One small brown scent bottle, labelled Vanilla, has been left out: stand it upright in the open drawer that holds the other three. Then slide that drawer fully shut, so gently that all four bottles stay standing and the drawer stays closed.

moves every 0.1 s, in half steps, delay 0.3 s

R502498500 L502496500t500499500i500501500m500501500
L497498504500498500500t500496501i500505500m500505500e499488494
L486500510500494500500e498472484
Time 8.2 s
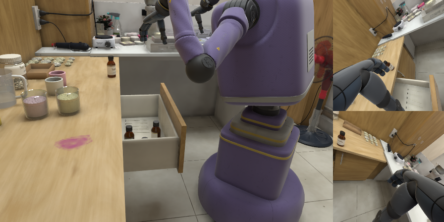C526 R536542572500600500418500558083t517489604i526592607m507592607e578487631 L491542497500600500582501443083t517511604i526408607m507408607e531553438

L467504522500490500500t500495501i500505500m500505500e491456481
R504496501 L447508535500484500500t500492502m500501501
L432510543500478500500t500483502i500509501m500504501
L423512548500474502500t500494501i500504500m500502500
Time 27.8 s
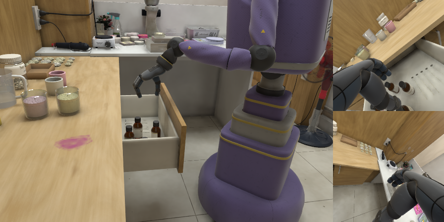C526 R536502572500600500418500558083t517489604i526592607m507592607e591446626 L491585473496600499595504530054t516495606i526425607m507425607e588544449

L608498519496508516500e586440459
L608498519498508514500e574434458
L606506519498506514500e567436467
L604518518498506516500e562440478
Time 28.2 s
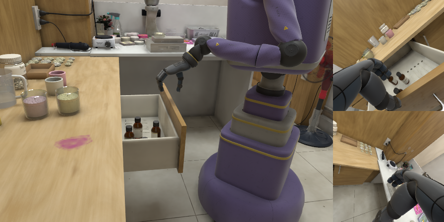C526 R536502572500600500418500558083t517489604i526592607m507592607e591446626 L514584477486599496596515524054t516495606i526425607m507425607e610535444

L581544515497506520500e534466490
L545576508495504524500e494504499
L516598504495502524500e463536507
L500604500497502524500e458550525
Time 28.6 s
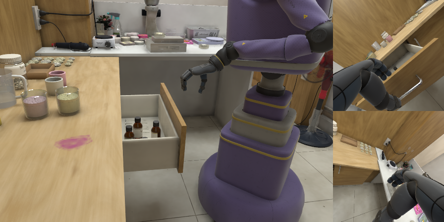C526 R536502572500600500418500558083t517489604i526592607m507592607e591446626 L533586481476597495595524519054t516495606i526425607m507425607e621525440

L494596499497502520500e465552538
L496582501498500518500e466548540
L500562500498498512500e468538530
L500538498499500508500e472524516
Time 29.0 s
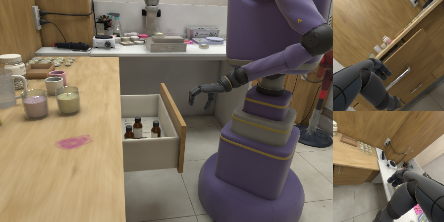C526 R536502572500600500418500558083t517489604i526592607m507592607e591446626 L538605482460591493590541516054t516495606i526425607m507425607e617530442

L500518498499500504500e481512505
hold
hold
L500496500
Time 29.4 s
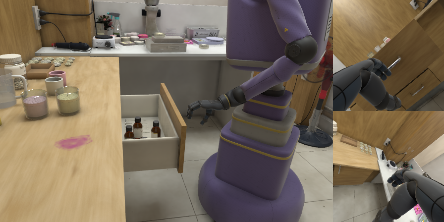C526 R536502572500600500418500558083t517489604i526592607m507592607e591446626 L537619482451587491585550515054t516495606i526425607m507425607e610538448

L494498499
L488498496
L482496496
L478496495
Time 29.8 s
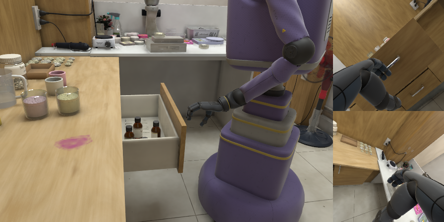C526 R536502572500600500418500558083t517489604i526592607m507592607e591446626 L537620482451587491585550515054t516495606i526425607m507425607e609538449

L476496495
L475496494
L469496494
L459498492m500499500
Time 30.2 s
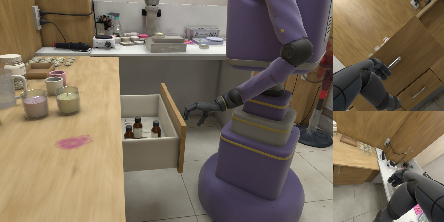C526 R536502572500600500418500558083t517489604i526592607m507592607e591446626 L532620481451587491585550515054t516495606i526425607m507425607e606539448

L445498490i500498500
L437498489i500497500m500497500
L433498487i500496500m500496500
L433498487
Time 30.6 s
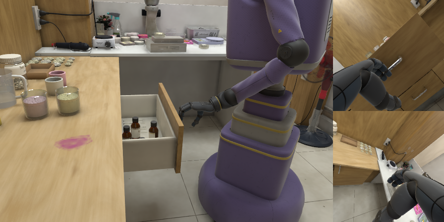C526 R536502572500600500418500558083t517489604i526592607m507592607e591446626 L527620480451587491585550515052t516495606i526427607m507427607e604540448

L433496487i500496500m500496500
L431496487
L431496489i500496500m500496500
L431496489
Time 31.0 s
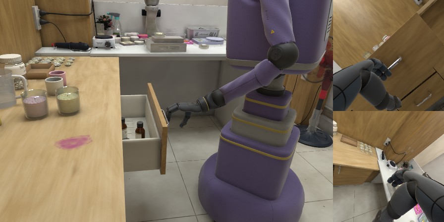C526 R536502572500600500418500558083t517489604i526592607m507592607e591446626 L513620477451587491585550515053t516495606i526426606m507426606e596542448

L433496487
L433494487
L433494489
L431494489
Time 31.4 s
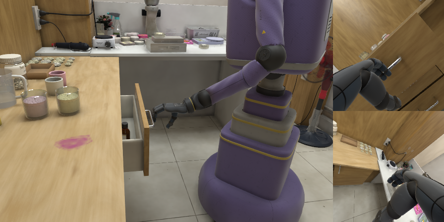C526 R536502572500600500418500558083t517489604i526592607m507592607e591446626 L499620475451587491585550516054t516495606i526425606m507425606e587544450

L431496489
L431496489
L433494487i500497501m500497501
L435494487
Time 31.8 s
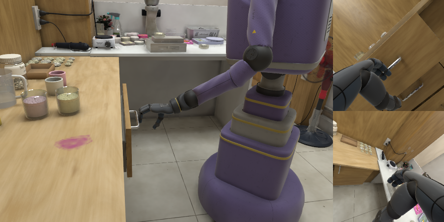C526 R536502572500600500418500558083t517489604i526592607m507592607e591446626 L483620472451587491585550516054t516495606i526425606m507425606e574546453

L443494490
L453494491
L469494494
L480496497
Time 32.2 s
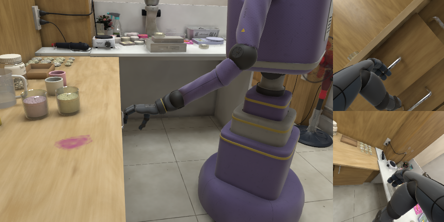C526 R536502572500600500418500558083t517489604i526592607m507592607e591446626 L471620470451587491585550516054t516495606i526425607m507425607e566546456

L490496499
Li500498499m500498499
L500496500498502500500
hold
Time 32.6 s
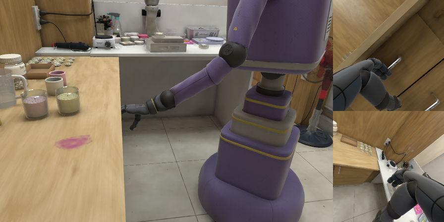C526 R536502572500600500418500558083t517489604i526592607m507592607e591446626 L464620468451587491585550516055t516495606i526424607m507424607e560545458

Li500498500m500498500
L500494500i500499500
L498496500i500501500m500499500
L498496500
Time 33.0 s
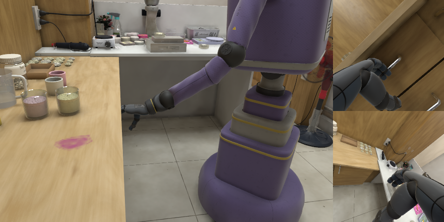C526 R536502572500600500418500558083t517489604i526592607m507592607e591446626 L463620468451587491585550515054t516495606i526425606m507425606e559545458

L498496500
L498496500
L496496499m500497500
hold
L496496499
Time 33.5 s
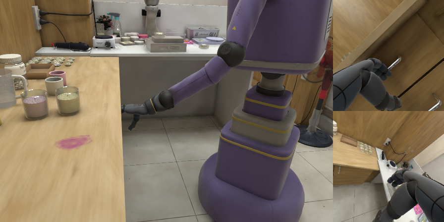C526 R536502572500600500418500558083t517489604i526592607m507592607e591446626 L463620468451587491585550515053t516495606i526426606m507426606e559545459

hold
L496496499m500496501
hold
L496496499
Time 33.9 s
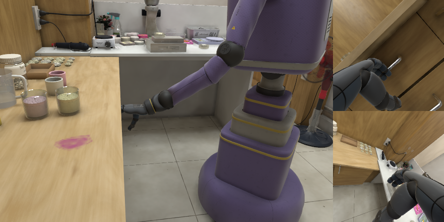C526 R536502572500600500418500558083t517489604i526592607m507592607e591446626 L462620468451587491585550515053t516495606i526426606m507426606e558545459

Li500499500m500496500
L496496499
Lm500495500
L496496499
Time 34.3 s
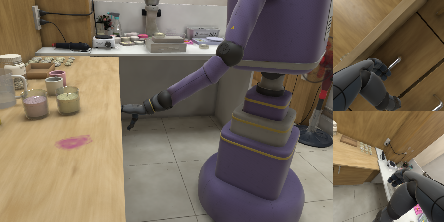C526 R536502572500600500418500558083t517489604i526592607m507592607e591446626 L462620468451587491585550515053t516495606i526426606m507426606e557545459

L494496499
Li500497501m500494501
L502496500m500493501
hold
Li500497500m500493500
Li500498500
Li500499499
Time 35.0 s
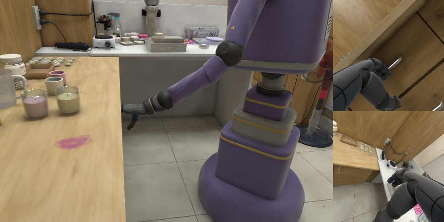C526 R536502572500600500418500558083t517489604i526592607m507592607e591446626 L462620468451586491585550515053t516495606i526426607m507426607e557545459

Li500499499
L502496500t501510500i500488499m500483498
L512494504t501516498i500478498m500475497
L525488506i500476497m500474496
L543478508i500480496m500475494
L563474511i500486497m500481494
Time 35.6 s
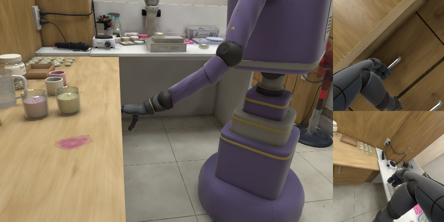C526 R536502572500600500418500558083t517489604i526592607m507592607e591446626 L463621468451587491586550515064t517500606i526421607m507421607e558545459

L585480514i500502501m500497499
L589480514t500501500i500510503m500508503
L581480513m500510503
L567484513i500507502m500507502
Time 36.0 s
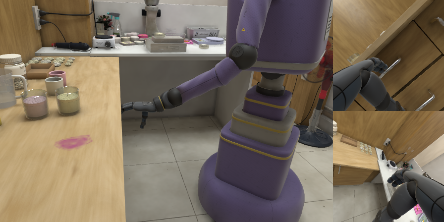C526 R536502572500600500418500558083t517489604i526592607m507592607e591446626 L473617470451587491585550515083t517510604i526396603m507396603e567545454

L545488508
L525492506
L512496502
hold
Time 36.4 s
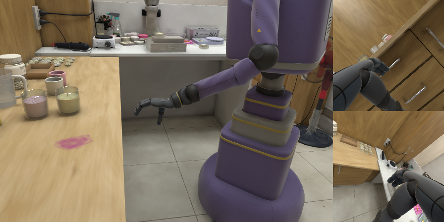C526 R536502572500600500418500558083t517489604i526592607m507592607e591446626 L489614473451587491585550515083t517511604i526407606m507407606e582544448

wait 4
L500498502
hold
L502498500
hold
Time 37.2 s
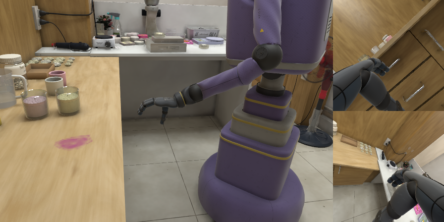C526 R536502572500600500418500558083t517489604i526592607m507592607e591446626 L491614473451587491585550515083t517511604i526408606m507408606e584544448

hold
hold
hold
hold
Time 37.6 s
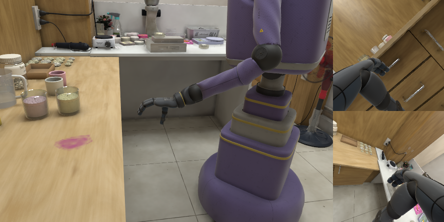C526 R536502572500600500418500558083t517489604i526592607m507592607e591446626 L491614473451587491585550515083t517511604i526408606m507408606e584544448

hold
hold
hold
hold
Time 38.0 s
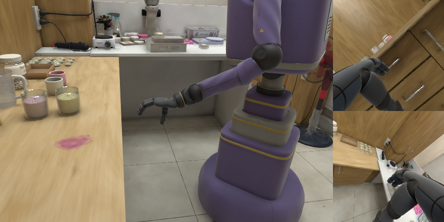C526 R536502572500600500418500558083t517489604i526592607m507592607e591446626 L491614473451587491585550515083t517511604i526408606m507408606e584544448

hold
hold
hold
hold
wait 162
done
